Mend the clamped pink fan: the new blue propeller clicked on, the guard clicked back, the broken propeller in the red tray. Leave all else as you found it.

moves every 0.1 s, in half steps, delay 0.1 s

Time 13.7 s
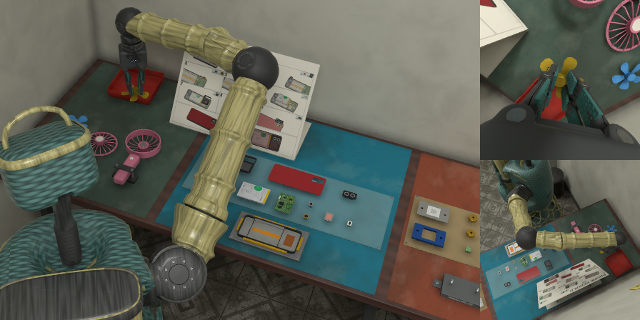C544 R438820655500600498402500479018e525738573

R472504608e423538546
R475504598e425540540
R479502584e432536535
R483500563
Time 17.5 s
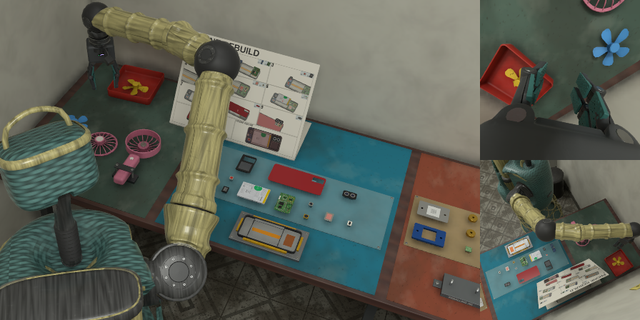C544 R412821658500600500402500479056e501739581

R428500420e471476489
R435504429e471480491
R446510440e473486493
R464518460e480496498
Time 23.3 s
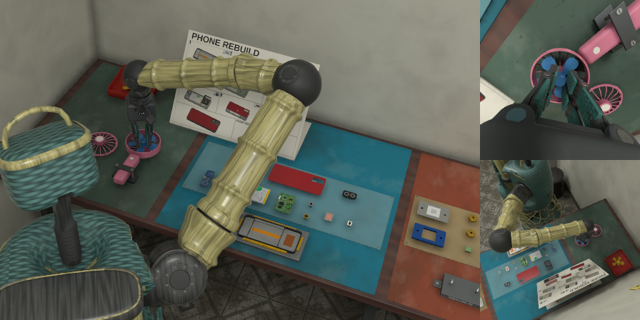C544 R449832608500600500402500479018e549733556

hold
hold
R500524500
R500512500
R498504500
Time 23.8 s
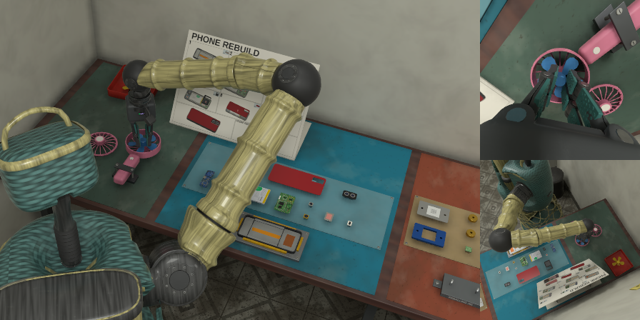C544 R449832608500600500402500479018e549733555

R498498500
R498496500
hold
hold
R498496500500500500526
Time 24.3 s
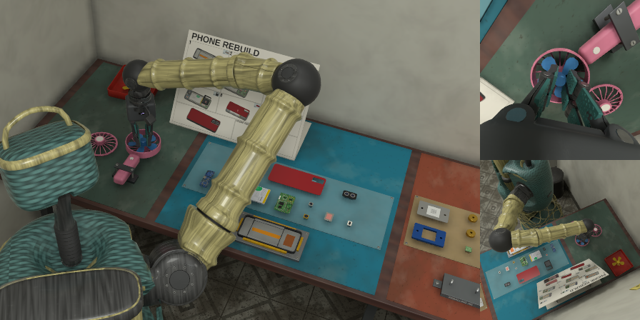C544 R449832608500600500402500479018e549732555

hold
hold
hold
R498490500498500500506e502504500
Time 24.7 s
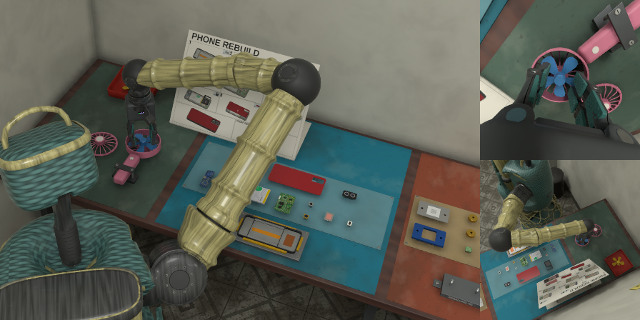C544 R449831608500600500402500479044e549732555

R492468501e500496496
R472454503e480484500
R441454506e450474513
R415470509e427474526
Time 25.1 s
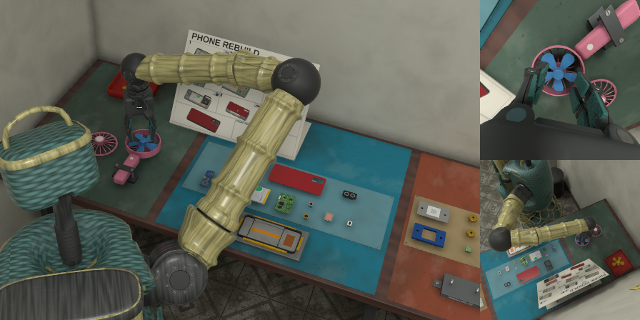C544 R446825608500600500402500479050e547731555

R404488510e416478533
R406504510e414486535
R408516512e415494537
R424534510e430504535
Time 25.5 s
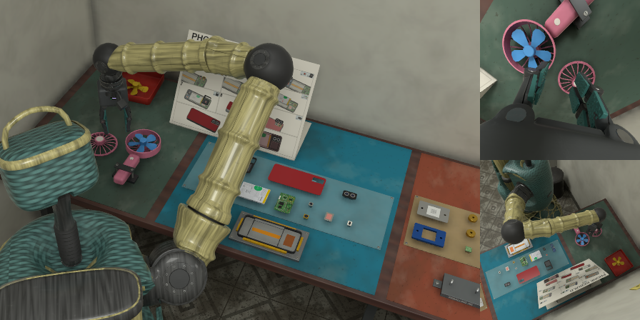C544 R427822611501600499402501479050e530726561

R451552505e452512531
R478554502e475516523
R494546501e490516517
R498536500
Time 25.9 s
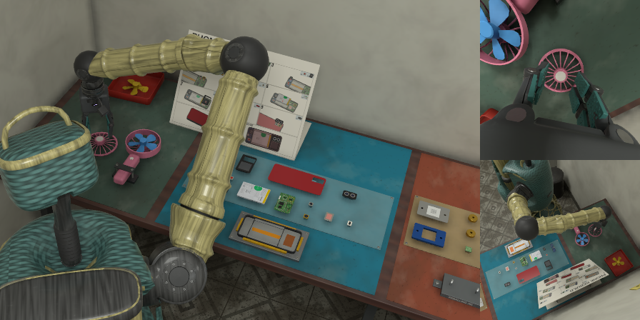C544 R416831612501600499402501479050e518728568

R500528500
R500518500
R500508500
hold
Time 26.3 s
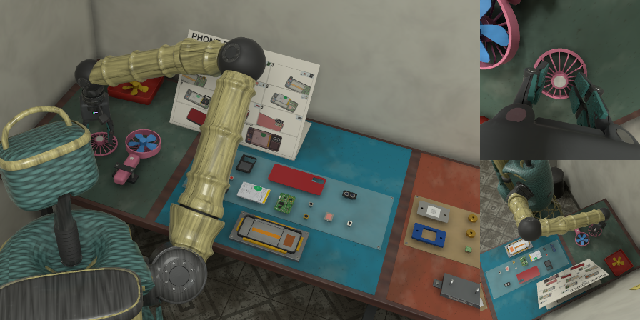C544 R415837612500600499402500479050e516730570

hold
R500500498500500500460
R500500500500500500460
R500498500500500500460
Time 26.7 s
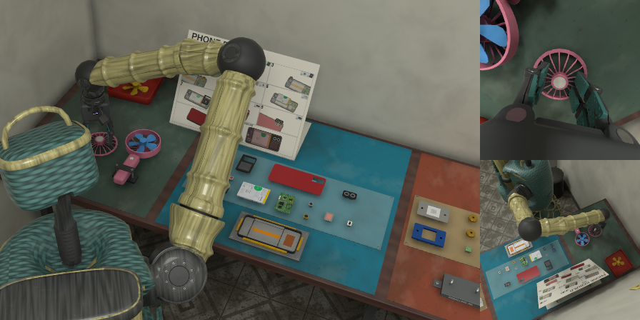C544 R415838612500600499402500479042e516730570

R500498500500500500468
hold
hold
R500496500
R498474500
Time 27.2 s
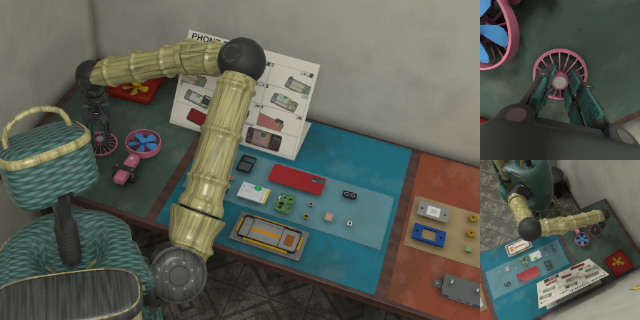C544 R415837612500600499402500479026e517730570

R500448498e512486483
R510422497e527480475
R528414497e540478466
R557430492500500500500e561484460
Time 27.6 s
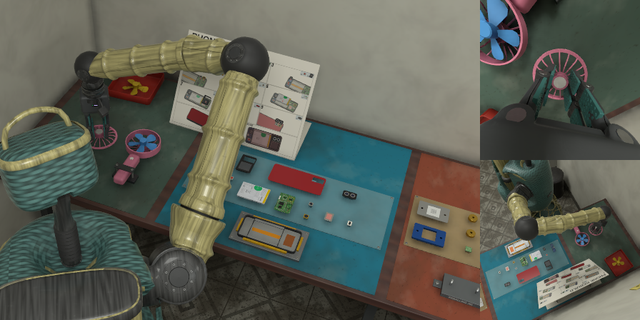C544 R416827612500600500402500479026e519727567

R582458487e581496459
R598482487e591508460
R602498487e591518462
R590510490e580522466
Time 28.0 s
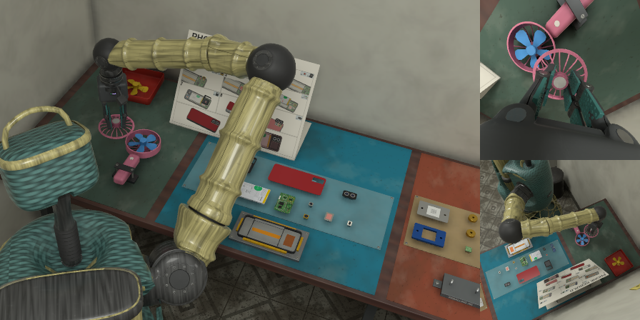C544 R432817610499600500402499479026e536725558

R571518492e561522476
R545526495
R521526496
R506518499
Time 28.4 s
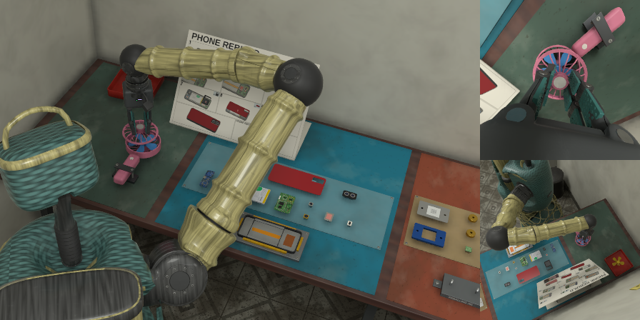C544 R448820608500600500402499479026e550730552

hold
hold
hold
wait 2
R500508500
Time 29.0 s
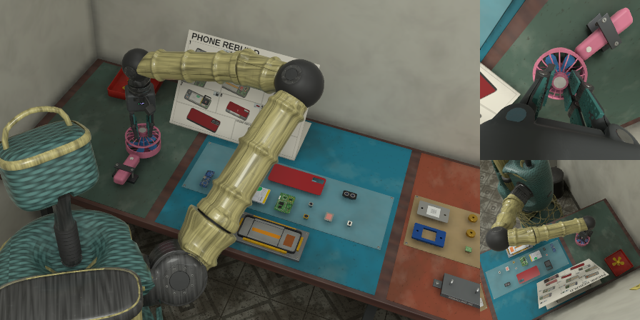C544 R449822608500600500402500479026e550731552

R498518500
R498524500
R500522500
R500522500
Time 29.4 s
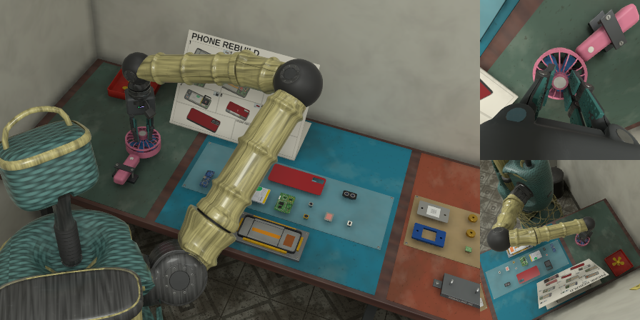C544 R449826608500600500402500479026e550731553

R500522500e501512510
R500528500
R500534500
R500536500
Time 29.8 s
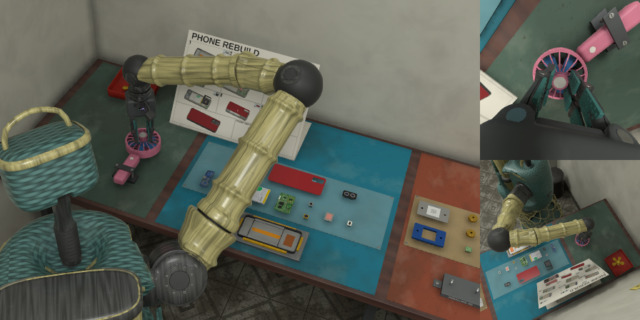C544 R449827608500600501402500479026e550732554

hold
hold
R500522500
R500510500
R500502500
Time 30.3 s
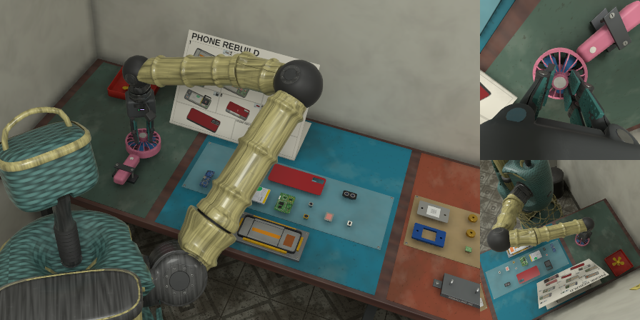C544 R449828608500600501402500479026e550732554

R498496500
hold
hold
R498496500500500500526
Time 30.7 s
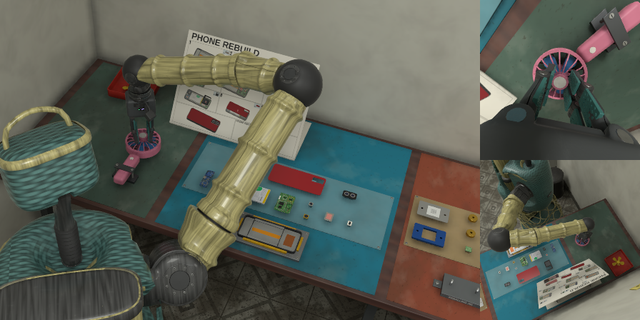C544 R449828608500600500402500479026e550732554

hold
hold
hold
hold
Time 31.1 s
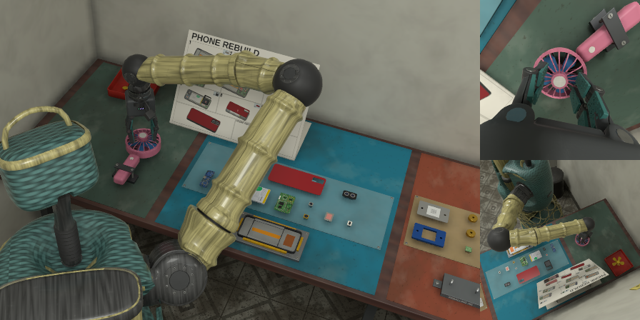C544 R449827608500600500402500479052e550731554

hold
R500488500500500500508
R500470500e507496493
R500448498e507492487
R500430498e504484480
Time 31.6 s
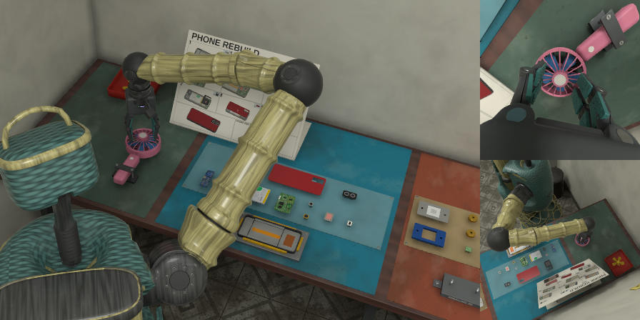C544 R449824608500600500402500479061e550731553

R498426498e502480478
R498436500e500484482
R498450500e497488488
R500466500
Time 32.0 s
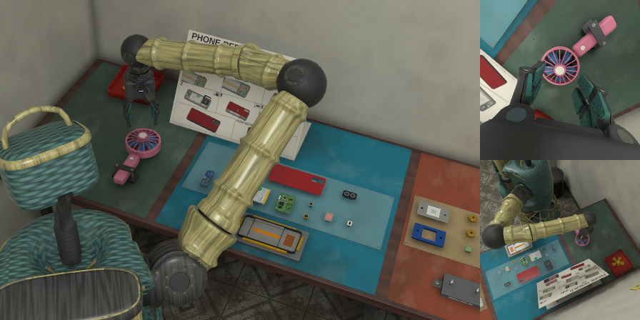C544 R449811608500600500402500479060e551727549

R500480500
R498492500
hold
hold
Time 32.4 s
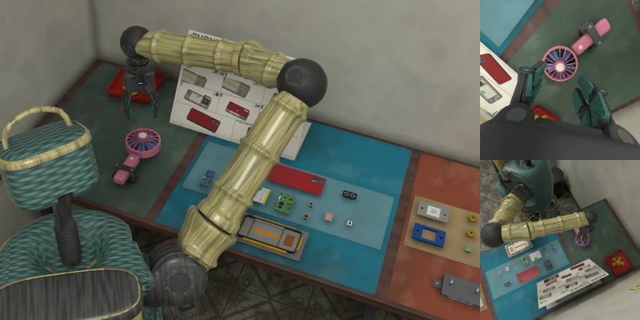C544 R449804608500600500402500479060e551726547

hold
R500500500
hold
hold
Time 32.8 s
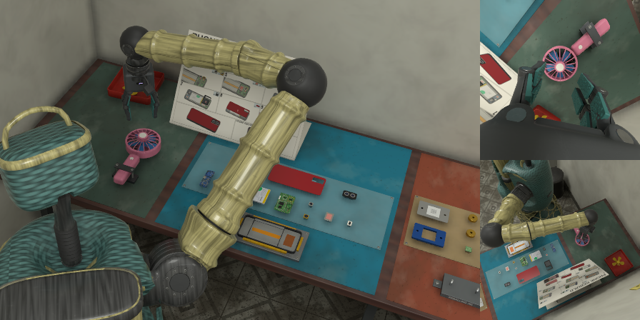C544 R449804608500600500402500479060e551726547

hold
hold
hold
hold
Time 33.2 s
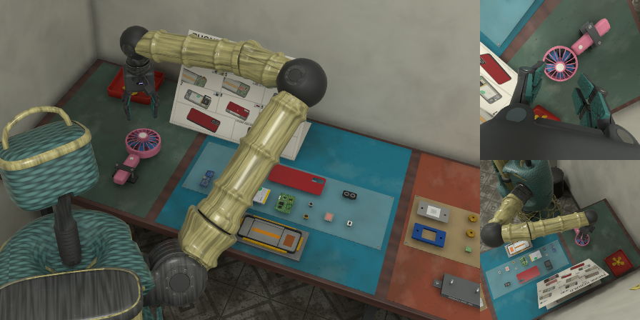C544 R449804608500600500402500479060e551726547

done
